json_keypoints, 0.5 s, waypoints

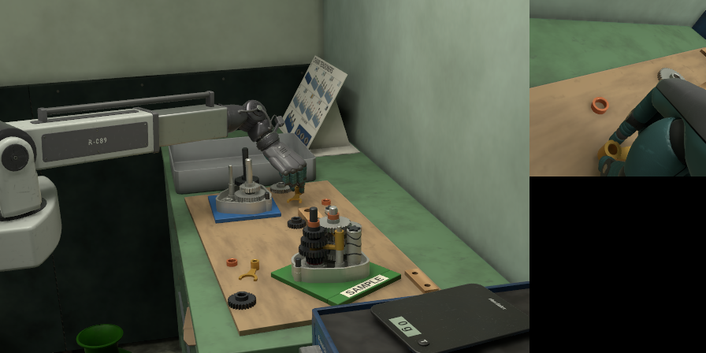R 746 260 52, 18 15 -97, 55 -83 -3, 0, tips 15 33 122, 16 60 122, 7 32 72, -8 28 65, -17 31 57. Base. Camera 305 -1556 695, 18 93 -31, 98 -20 -4
{"arm": {"points": [725.0, 241.1, 168.3, 740.7, 267.8, 51.9, 751.8, 251.2, 51.3], "thumb": [15.5, 33.4, 121.6], "index": [16.0, 60.2, 121.9], "middle": [6.9, 31.9, 71.5], "ring": [-7.9, 28.3, 65.0], "little": [-16.9, 31.1, 56.8]}, "base": [0.0, 0.0, 0.000]}

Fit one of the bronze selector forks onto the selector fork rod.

{"arm": {"points": [735.1, 234.9, 170.8, 739.9, 266.0, 54.6, 756.5, 254.1, 53.9], "thumb": [17.0, 48.8, 115.8], "index": [17.9, 45.9, 117.9], "middle": [6.8, 32.6, 70.2], "ring": [-8.0, 28.3, 63.9], "little": [-16.4, 31.0, 57.8]}, "base": [0.1, -0.1, 0.000]}
